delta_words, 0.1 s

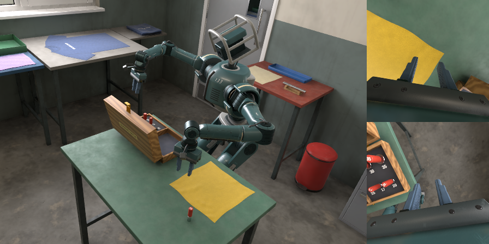R -209 827 1638, -15 98 -10, -56 0 83, 34. L 88 869 993, -4 100 -4, -86 -2 50, 45. Base. Camera 988, 5 53 85, 100 -10 0

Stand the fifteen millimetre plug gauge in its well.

R right 0 L right 12 near 54 tipaway 1 ccw 2 tipright 1 B500500500
